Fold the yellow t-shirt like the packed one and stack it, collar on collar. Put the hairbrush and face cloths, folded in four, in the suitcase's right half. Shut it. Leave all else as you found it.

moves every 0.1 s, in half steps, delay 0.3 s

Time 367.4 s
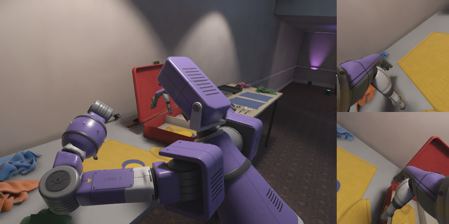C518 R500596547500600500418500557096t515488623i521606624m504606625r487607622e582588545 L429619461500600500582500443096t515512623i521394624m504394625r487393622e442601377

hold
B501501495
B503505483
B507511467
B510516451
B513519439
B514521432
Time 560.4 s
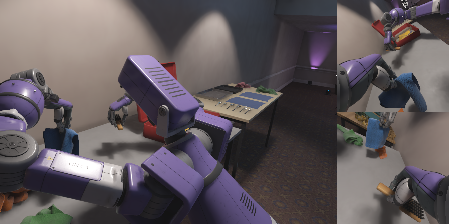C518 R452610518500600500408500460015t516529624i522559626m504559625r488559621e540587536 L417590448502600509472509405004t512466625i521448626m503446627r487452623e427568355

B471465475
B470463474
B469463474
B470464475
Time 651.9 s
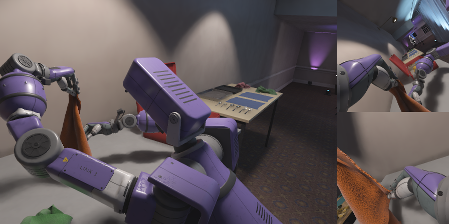C518 R419615478458534416411500545000t515537626i522552626m504549627r487547622e534602523 L419560465524582552466558426000t516462624i522449626m505451625r487453622e433574374

Ri492476487
Rt509549469i495474485
Ri496473485
hold
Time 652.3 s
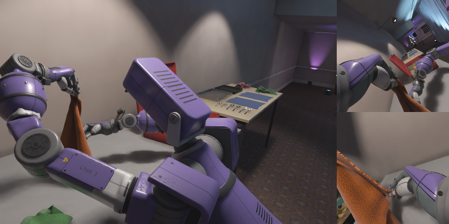C518 R419615478458534416411500545000t513544625i523552626m503551627r487547622e534602523 L419560465524582552466557426000t516462624i522449626m505451625r487453622e433574374

hold
hold
R506498508502502499500
R515496517504504498500 L500500500500502500500
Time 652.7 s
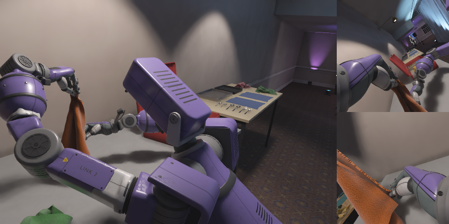C518 R419615478458534416411500545000t513544625i522552626m503551627r487547622e534602523 L419560465524582552466558426000t516462624i522449626m505451625r487453622e433574374

R524492526505504497500 L500500500500504500500
R529488532507506496500e534478506
R530484534509506496500e538476506 L500500500500504500500
R530482534509506496500e533480504 L500500500500504500500
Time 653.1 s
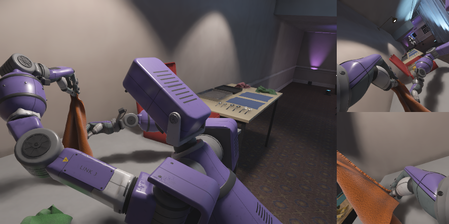C518 R421615481457536417411500546000t513544625i522552626m503551627r487547622e536601524 L419560465525582552465558426000t516462624i522449626m505451625r487453622e433574374

R530484534508504494500e535486503 L498502501500504500500
R529482532508504494500 L498502501500504500500
R528478535509506496500 L498502501500504500500
R528478533509506496500 L500502500500504500500
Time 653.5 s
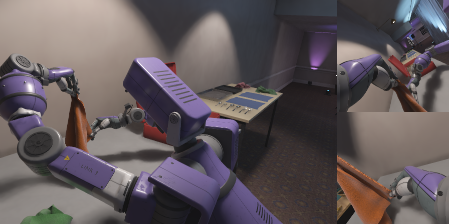C518 R427611488454542422414500550000t513544625i522552626m503551627r487547622e543597525 L419560465526582551463558427000t516462624i522449626m505451625r487453622e433574376

R528478531508504494500 L498502501
R528476529510504493500 L497504499498504501500
R527474531512504492500 L497504499
R527472531512504492500 L498504501500504500500
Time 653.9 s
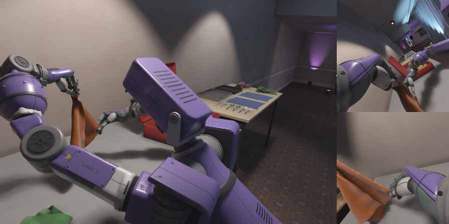C518 R433607495453548426416500554000t513545625i522552626m503551627r487547622e550594525 L419561465528582551461558428000t516462624i522449626m505451625r487453622e434574378

R526470530512502492500 L498506501501504502500
R525468528512502492500 L498506501501504502500
R523468529512502492500 L497506499
R522466527512502492500 L497506499500502500500
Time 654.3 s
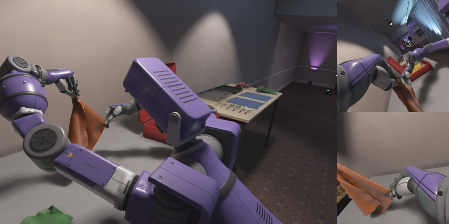C518 R439602502454557432417500556000t513545625i522552626m503551627r487547622e555592524 L419562466529582549459557429000t516462624i522449626m505451625r487453622e434573380

R521464525512502492500 L496508500500504500500
R520462523512504492500 L496508500
R520460522512504492500 L497508499500504500500
R518458518512502492500 L497510499
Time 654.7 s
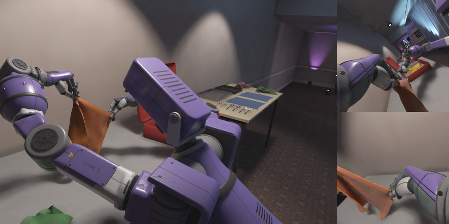C518 R444595507457565437418500557000t513545625i522552626m503551627r487547622e556590524 L418564466530582549457558430000t516462624i522449626m505450626r487453622e435574381

R515456517512502492500 L497512499498502501500
R514454515512502492500e487474497 L496512500498502501500
R513452514512500492500 L495514498500502500500
R511454513510500493500 L495514498500502500500
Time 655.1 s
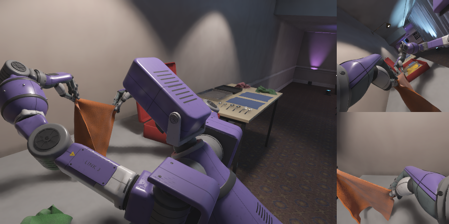C518 R448587512459572444419500559000t513545625i522553626m503551627r487547622e555587524 L418566466531582548455558432000t516462624i522449626m505449626r487453622e435574383

R508456512510502493500 L495516498500502500500
R506456508508502494500 L496514502i496529484
R504466503506500495500 L498512501m500507496
R503478501505500497500 L500508500498502501500
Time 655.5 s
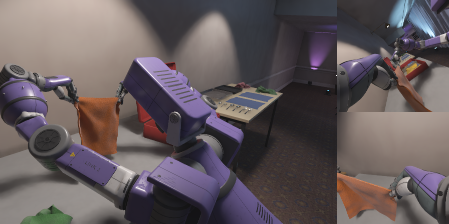C518 R451577515463578450420500560000t513545625i522553626m503551627r487547622e552582524 L417569466532582548454558432000t514459623i522449626m505458622r487453622e435575384

R503488501504500498500 L500504500
hold
hold
hold
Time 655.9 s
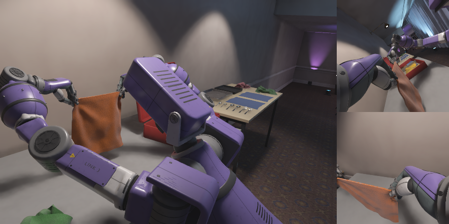C518 R452571516465582454420500560000t513545625i522553626m503551627r487547622e548578523 L417571466533582547453557433000t514459623i522449626m505458622r487453622e435576385

hold
hold
hold
hold
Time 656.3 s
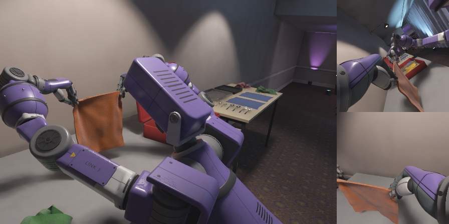C518 R452571516466582454420500560000t513545625i522553626m503551627r487547622e548578523 L417571466533582547453557433000t514459623i522449626m505458622r487453622e435576385

hold
hold
hold
hold
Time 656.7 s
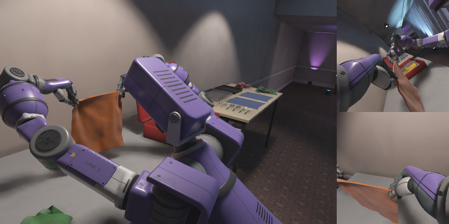C518 R452571516466582454420500560000t513545625i522553626m503551627r487547622e548578523 L417571466533582547453557433000t514459623i522449626m505458622r487453622e435576385

hold
hold
hold
hold
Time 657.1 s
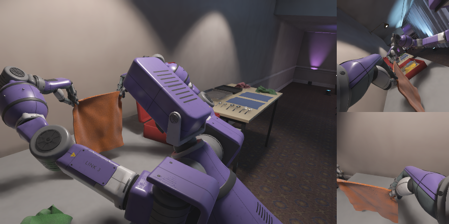C518 R452571516466582454420500560000t513545625i522553626m503551627r487547622e548578523 L417571466533582547453557433000t514459623i522449626m505458622r487453622e435576385

hold
hold
hold
hold
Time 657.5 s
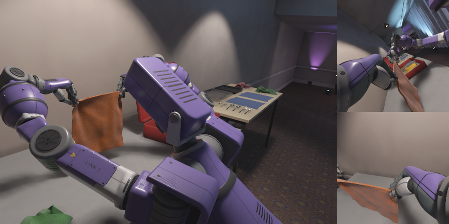C518 R452571516466582454420500560000t513545625i522553626m503551627r487547622e548578523 L417571466533582547453557433000t514459623i522449626m505458622r487453622e435576385

hold
hold
hold
hold
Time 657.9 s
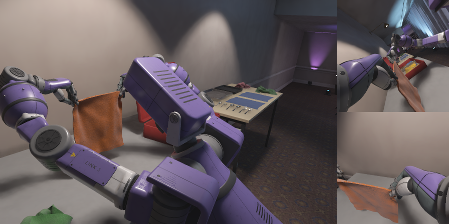C518 R452571516466582454420500560000t513545625i522553626m503551627r487547622e548578523 L417571466533582547453557433000t514459623i522449626m505458622r487453622e435576385

hold
hold
hold
hold
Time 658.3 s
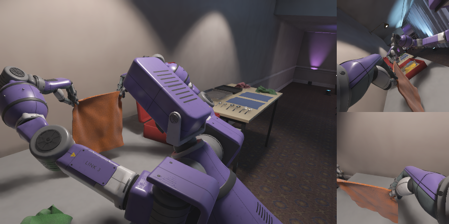C518 R452571516466582454420500560000t513545625i522553626m503551627r487547622e548578523 L417571466533582547453557433000t514459623i522449626m505458622r487453622e435576385

hold
hold
hold
hold
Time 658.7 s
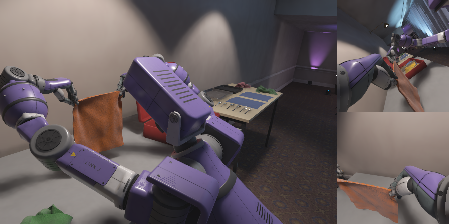C518 R452571516466582454420500560000t513545625i522553626m503551627r487547622e548578523 L417571466533582547453557433000t514459623i522449626m505458622r487453622e435576385

hold
hold
hold
R496506502501500502500 L496506502500498500500
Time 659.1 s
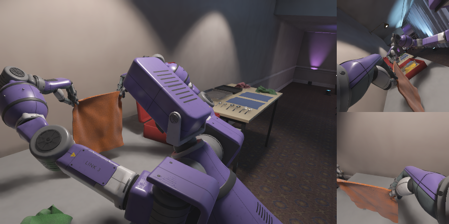C518 R452571516466582454420500560000t513545625i522553626m503551627r487547622e548578523 L417571466533582547453557433000t514459623i522449626m505458622r487453622e435576385

R492514506502500504500 L492514506500496500500
R489524510504500505500 L488524508500494500500
R489528510505500506500 L488530508500494500500
R492532506504500507500 L489532505498494501500
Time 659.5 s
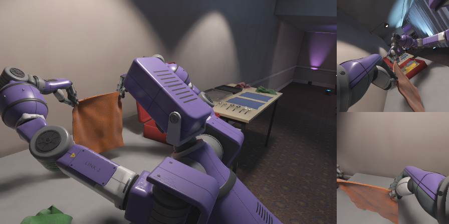C518 R451572516465582454420499560000t513545625i522553626m503551627r487547622e548578523 L417572467532582547453557432000t514459623i522449626m505458622r487453622e435576385

R495534504504500507500 L493534504498494501500
R499536503 L496536502498494501500e488524479
R500536500502500504500 L500536500e489522478
R502536499 L501534497498500501500
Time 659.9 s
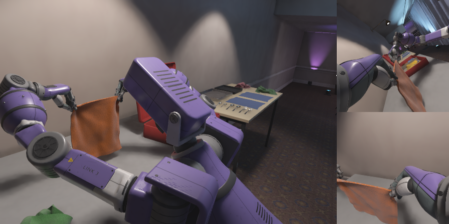C518 R449578518461582457420494560000t513545625i522553626m503551627r487547622e550581524 L414578468530583548456556430000t514459623i522449626m505458622r487453622e434580384

R504536498 L505534497498500501500
R511532495 L510532493496500502500
R515528490 L514530488
R520522486 L520524486496500502500
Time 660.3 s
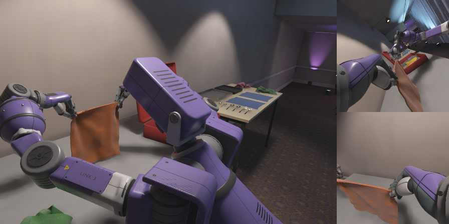C518 R449586518459581458420491560000t513545625i522553626m503551627r487547622e554585524 L414585468528584547457555429000t514459623i522449626m505458622r487453622e432585380

R523520484 L523520484
R525520483 L525518483498500501500
R523520484 L523520484498500501500
R523522484 L523522484496500502500e496514469
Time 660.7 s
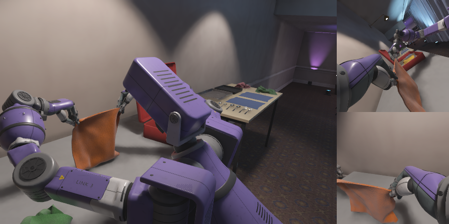C518 R452592515459581458420491560000t513545625i522553626m503551627r487547622e559587524 L418591466527585545456553427000t514459623i522449626m505458622r487453622e431591374

R523522484 L522522485e498510468
R523524484 L522522485498500501500
R522524485 L522522485498500501500
R522524487 L522526485496500502500
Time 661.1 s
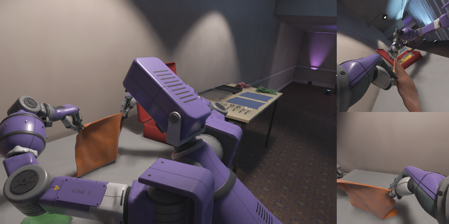C518 R457596512459581458420491560000t513545625i522553626m503551627r487547622e566589523 L423596463526586544456551426000t514459623i522449626m505458622r487453622e429595367

R522524487 L522526485
R522524485 L522524485498502501500
R522524485 L520524486498500501500
R522524485 L522524485496500502500
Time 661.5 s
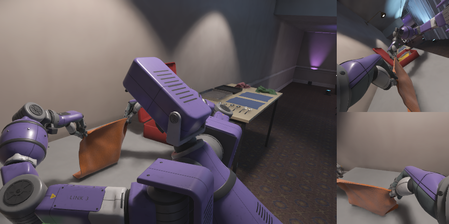C518 R462601509459581458420491560000t513545625i522553626m503551627r487547622e572590521 L428601459525587542455549425000t514459623i522449626m505458622r487453622e429598361

R522524485 L522524485
R522524485 L522522485
R522524485 L522524485498500501500
R522524485e523510489 L522522485e503504474
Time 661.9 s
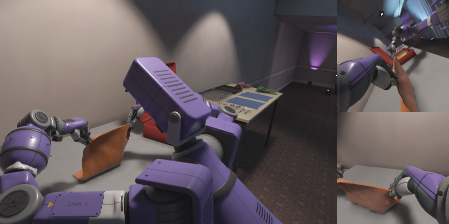C518 R467606506459581458420491560000t513545625i522553626m503551627r487547622e578591519 L432606456524588541455547424000t514459623i522449626m505458622r487453622e429601356

R522524487 L523524484498500501500
R523522484 L523524484
R523524484 L523524484498500501500
R522524485 L522522485
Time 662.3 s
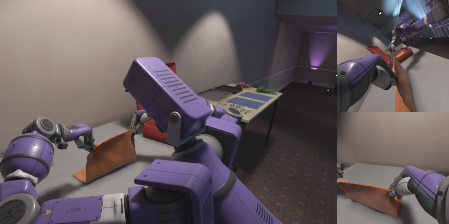C518 R471611502459581458420491560000t513545625i522553626m503551627r487547622e583592516 L437611453523589540454546424000t514459623i522449626m505458622r487453622e430603351

R522524485 L522522485498500501500
R522522485 L520522486
R521520488 L520520486497502499500
R515514490 L514516488
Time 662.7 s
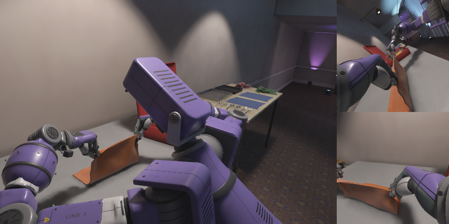C518 R476616499459581458420491560000t513545625i522553626m503551627r487547622e589593513 L441616450523589539454545423000t514459623i522449626m505458622r487453622e431605346

R510510493 L510510493498500501500
R505506497 L505506496
hold
R500500500 L500500500
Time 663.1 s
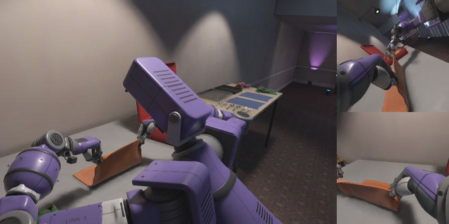C518 R480620497459581458420491560000t513545625i522553626m503551627r487547622e593593510 L445620447523590538454544423000t514459623i522449626m505458622r487453622e432607342

hold
hold
hold
hold
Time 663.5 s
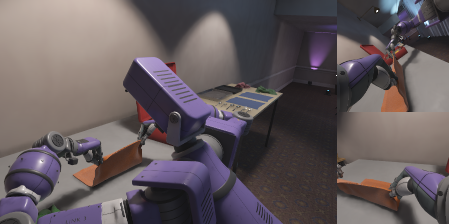C518 R480621496459581458420491560000t513545625i522553626m503551627r487547622e594593509 L445620447522590538454544423000t514459623i522449626m505458622r487453622e432607342

hold
R495500504500500496500 L495500504
R489502510499500494500 L489502510498498501500
R480504514498500492500 L480504514496498502500
R477504516497500490500 L478504518495498503500
R478506518497500488500 L478506518495496503500
R478508518498502487500 L478508518495496504500
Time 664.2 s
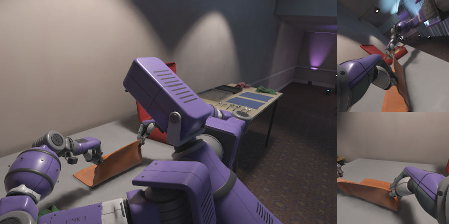C518 R479621497461582458420493560000t513545625i522553626m503551627r487547622e592593511 L444620448522590537454543423000t514459623i522449626m505458622r487453622e432607343

R478508518498502487500 L478508518495496504500e494488521
R478508518497500488500 L478508518495498503500e494488521
R478510518497500490500 L476510519495496503500
R478512515500500491500 L478514518496496502500
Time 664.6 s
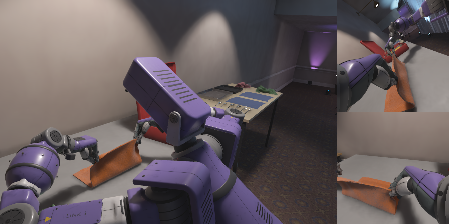C518 R475622501468584456420501560000t513545625i522553626m503551627r487547622e584592516 L440622451520592534455540420000t514458623i522448626m505458622r487453622e431606347

R478514515500500491500 L479514517496496502500
R478516515497500490500 L481516516495496503500
R480518514497500490500 L481518516495496504500
R480518514498500492500 L481518516497496504500
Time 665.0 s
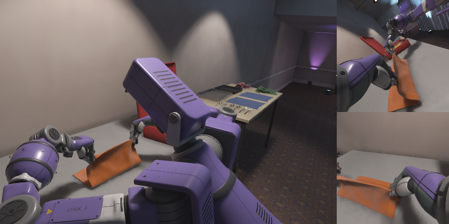C518 R470624504474585455420508560000t513545625i522553626m503551627r487547622e577592519 L435624455517593532456536418000t514458623i522448626m505458622r487453622e430605352

R483518515500500491500 L483520515496496502500
R483518515500500491500 L482520513496496502500t507459474
R482518513498500492500 L482520513496496502500
R482520513497500490500 L482520513496496502500
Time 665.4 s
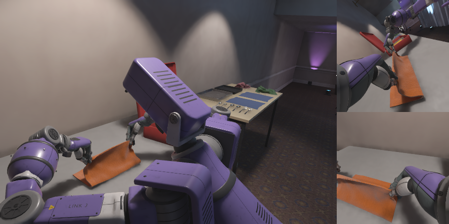C518 R466628507480586453421514559000t513545625i522553626m503551627r487547622e570592522 L431628458515595529457533416000t515458623i522448626m505458622r487453622e430605356

R484522512497500490500 L485520514495496503500
R484522512497500488500 L485522514495494503500
R484522512497500488500 L485522514495494504500
R483522511497498488500 L484524512495496504500e500496518
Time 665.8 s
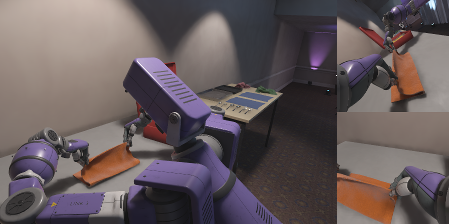C518 R463632510486587452422520559000t513545625i522553626m503551627r487547622e564593523 L427632461513595527459530414000t515458623i522448626m505458622r487453622e430606360

R486522512497498490500 L484524512495496503500e500496518
R486524512497500490500e470498503 L486522512496494502500e500500518
R487524509497500490500 L487524511496496502500e502502517
R488520508497500490500 L488520508496496502500e501502515
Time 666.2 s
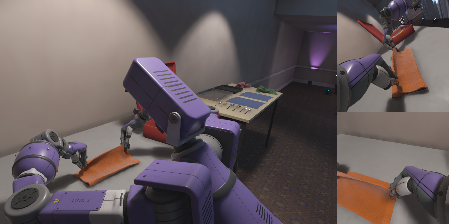C518 R459637512494586449423528558000t513545625i522553626m503551627r487547622e557593524 L423637464510597523462525411000t515458623i522448626m505458622r487453622e430606364

R493518508498500492500 L493518508496496502500
R494512505 L495512507
R497504504499500498500 L497506504
hold
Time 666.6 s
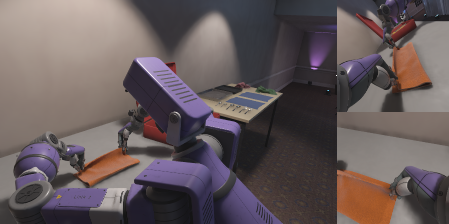C518 R457641514500585447425535557000t513546625i522553626m503551627r487547622e551593525 L420642466508597521464522409000t515458623i522448626m505458622r487453622e431606367

hold
R499500498 L499498498498500501500
hold
L500500500
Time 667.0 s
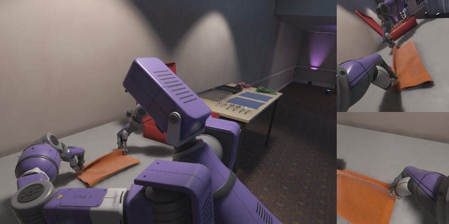C518 R456643515502585447426537556000t513546625i522553626m503551627r487547622e549594525 L420644467507598520465521409000t515458623i522448626m505458622r487453622e431607368

hold
hold
R495498504t508543474i497474486m502485491r500501500 L498500501t506463478i496527486m500504497r500498500
R492498506t505521489i498488494m501496495r500508500 L497500499t503481490i498512494m500494500r500492501
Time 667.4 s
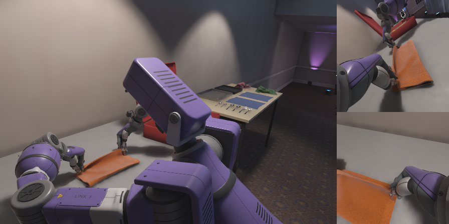C518 R456643515502585447426537556000t513546625i522553626m503551627r487547622e549594525 L420644467507598519465520409000t515458623i522448626m505458622r487453622e431606368

R494498505t502494499i499507500m501508498r499517502 L497500499t501503499i499494499m499487502r500489500
R497500504t502483500i499511500m501513499r500512500 Lt500512501i499489499m499484503r500487500
Rt502480500i499509498m501512499r501509499 Lt501515502i498490498m499485503
R500500500t501481500i499506498m501509500 Lt501515502i499494498m499483503r500494500
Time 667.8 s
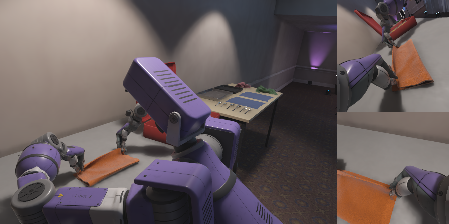C518 R455643516502585447426537556000t513546624i522555626m503553626r487552622e548594525 L419644467507598519465520409000t514457623i522446626m505455621r487448622e431606368

Rt500494500i499503498m501506500 Lt500505501m499486503r500497500
Rt500501501 Lt500499500m500489502
Rt500501501i499501500m500506501r500504500 Lt499500500i499500500m500490502r500496500
R499494503503498501500t500495500i498506500m500511501r500508500 L497496499t500507500i499494500m501486500r500491500
